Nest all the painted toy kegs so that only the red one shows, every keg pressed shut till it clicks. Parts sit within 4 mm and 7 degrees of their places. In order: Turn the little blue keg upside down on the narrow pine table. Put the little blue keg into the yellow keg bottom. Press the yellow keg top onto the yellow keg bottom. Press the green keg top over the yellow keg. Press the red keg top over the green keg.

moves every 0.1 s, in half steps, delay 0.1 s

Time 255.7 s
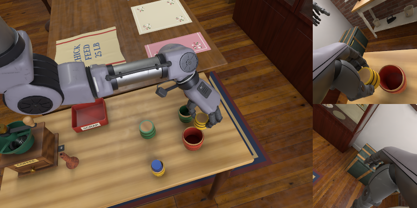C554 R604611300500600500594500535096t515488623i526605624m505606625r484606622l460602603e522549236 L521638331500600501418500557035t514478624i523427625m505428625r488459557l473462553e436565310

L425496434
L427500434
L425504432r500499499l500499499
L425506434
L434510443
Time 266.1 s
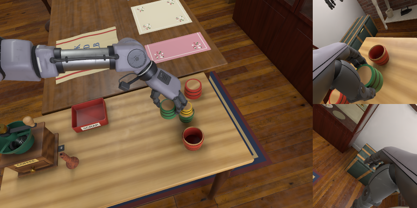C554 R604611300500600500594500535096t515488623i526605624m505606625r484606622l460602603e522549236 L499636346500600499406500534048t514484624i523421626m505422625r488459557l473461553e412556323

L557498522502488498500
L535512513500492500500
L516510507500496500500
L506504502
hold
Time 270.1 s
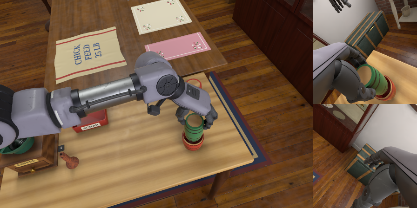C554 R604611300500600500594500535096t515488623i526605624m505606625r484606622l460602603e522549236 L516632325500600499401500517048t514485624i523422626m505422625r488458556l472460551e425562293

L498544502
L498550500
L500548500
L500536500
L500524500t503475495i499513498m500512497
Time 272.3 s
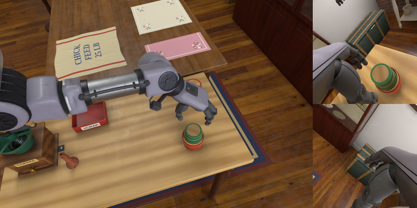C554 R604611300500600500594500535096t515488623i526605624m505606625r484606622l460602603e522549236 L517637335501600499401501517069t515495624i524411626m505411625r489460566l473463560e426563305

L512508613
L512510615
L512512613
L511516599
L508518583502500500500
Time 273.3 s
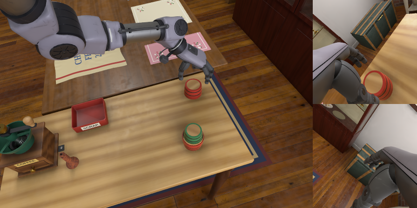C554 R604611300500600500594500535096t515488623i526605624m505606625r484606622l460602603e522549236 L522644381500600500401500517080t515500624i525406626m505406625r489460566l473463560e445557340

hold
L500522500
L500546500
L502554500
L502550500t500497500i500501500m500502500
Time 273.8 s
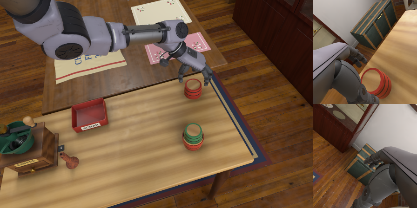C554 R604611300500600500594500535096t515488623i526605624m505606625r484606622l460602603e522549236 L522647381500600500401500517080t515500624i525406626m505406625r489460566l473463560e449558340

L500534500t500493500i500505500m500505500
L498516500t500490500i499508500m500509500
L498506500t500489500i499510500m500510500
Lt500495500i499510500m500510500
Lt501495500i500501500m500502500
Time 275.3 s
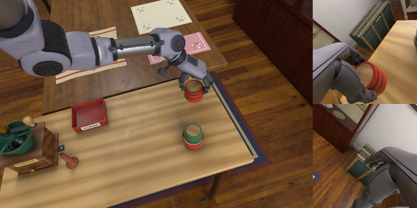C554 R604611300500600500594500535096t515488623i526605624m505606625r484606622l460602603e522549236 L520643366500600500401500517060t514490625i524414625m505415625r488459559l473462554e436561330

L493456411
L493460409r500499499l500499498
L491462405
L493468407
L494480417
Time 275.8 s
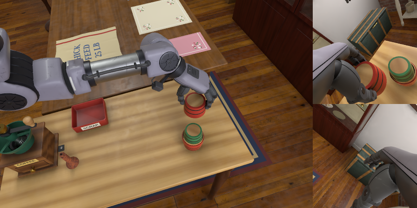C554 R604611300500600500594500535096t515488623i526605624m505606625r484606622l460602603e522549236 L518631341500600500401500517060t514490624i524414625m505414625r488458556l472461551e426563310

L495492429
L495508454
L496518474
L499516490
L500506496
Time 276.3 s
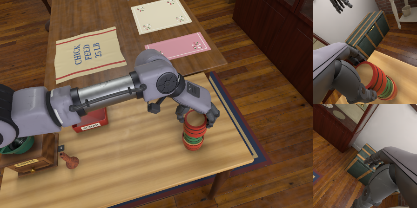C554 R604611300500600500594500535096t515488623i526605624m505606625r484606622l460602603e522549236 L516630326500600500401500517060t514489624i524414625m505414625r488458556l472461551e425562293

hold
hold
L496508502
L494520504
L496530502
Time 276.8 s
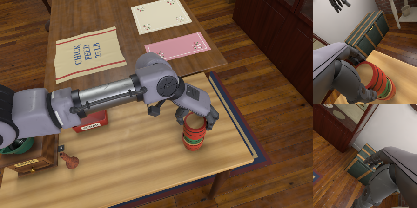C554 R604611300500600500594500535096t515488623i526605624m505606625r484606622l460602603e522549236 L516632325500600500401500517060t514489624i524414625m505414625r488458556l472461551e425562293

L500536500
L500538500
L500536502
L500526502
L500518500
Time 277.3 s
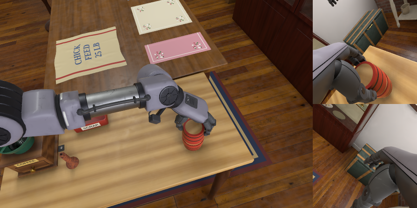C554 R604611300500600500594500535096t515488623i526605624m505606625r484606622l460602603e522549236 L516642326500600500401500517060t514489624i524414625m505414625r488458556l472461551e427563295

L500516498
L500516500
L500514500
L498518500
hold
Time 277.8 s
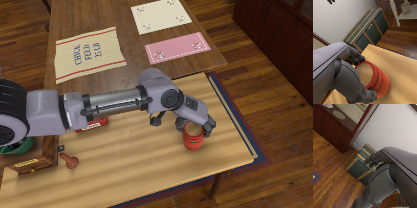C554 R604611300500600500594500535096t515488623i526605624m505606625r484606622l460602603e522549236 L516644326500600500401500517061t514490624i524415625m505415625r488458556l472461551e428563296

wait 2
L496508498t501482499i499508500m500508499
L496502498t499500500i500501500m500501500
L498500500500500502500t500501500i500499500m500499500
L498496500
L498480500
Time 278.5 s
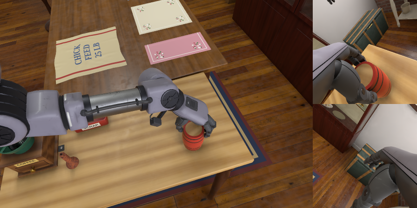C554 R604611300500600500594500535096t515488623i526605624m505606625r484606622l460602603e522549236 L516644325500600500401500517064t514493624i524414625m505414625r488458556l472461551e428563295

L498464500t500501500i500499500m500499500
L496444500t500504500i500496500m500496500
L488434501t501508500i501492500m500492500r500501504l500501504
L472426504t501509500i501490500m500490500r500501505l501502505
L455430509t501510500i501490500m500489500r500501505l500501506
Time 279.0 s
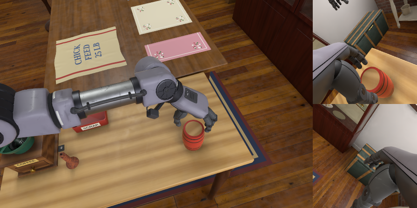C554 R604611300500600500594500535096t515488623i526605624m505606625r484606622l460602603e522549236 L515635326500600500401500517069t514495624i524410625m505411625r488458556l472461551e424562294

L447446508t500510500i501491500m500490501r500501505l500500504
L453464507t500509499i501494499m500491500r500501505l500500503
L472482504t500506499i500497499m500495500
Li500498499l500500501
L500500500
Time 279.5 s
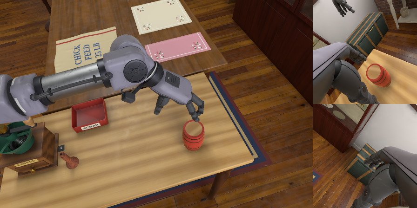C554 R604611300500600500594500535096t515488623i526605624m505606625r484606622l460602603e522549236 L503620327500600500401500517096t515511623i526398626m505394625r489460565l473462559e410557297

hold
hold
hold
hold
hold
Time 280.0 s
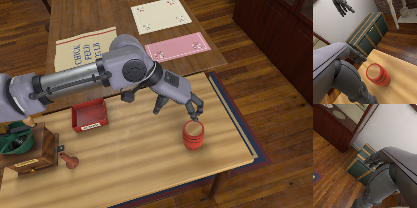C554 R604611300500600500594500535096t515488623i526605624m505606625r484606622l460602603e522549236 L503620327500600500401500517096t515512623i525399626m505394625r489460566l473462559e410557297

hold
hold
hold
hold
hold
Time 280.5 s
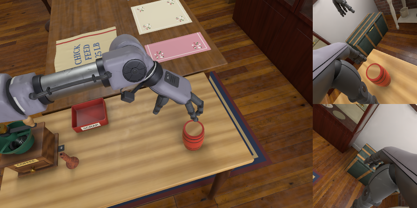C554 R604611300500600500594500535096t515488623i526605624m505606625r484606622l460602603e522549236 L503620327500600500401500517096t515512623i525399626m505394625r489460566l473462559e410557297

done
